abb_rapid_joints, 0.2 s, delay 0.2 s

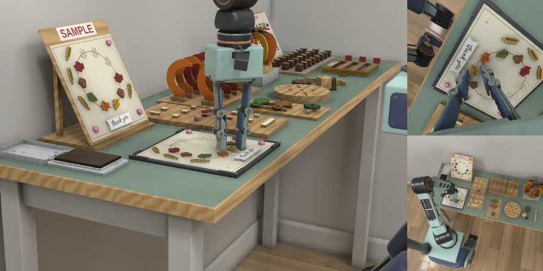R joints -35 34 -25 127 34 26 23, 396 82 28, 0 0 -100, 66 75 0, 28. Torso joints 335. Base. Camera -104 1221 401, 42 -86 -28, -90 -45 2
MoveAbsJ [-34.8,33.6,-25.4,127.4,34.0,25.6,23.1], vmax, fine, tool0;
g_MoveTo 27.8;
Set_torso [334.6];
Set_base [0.0,0.0,0.0];

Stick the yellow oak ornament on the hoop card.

MoveAbsJ [-36.9,32.3,-27.2,128.1,32.6,26.1,24.8], vmax, fine, tool0;
Set_base [0.0,-0.1,0.0];
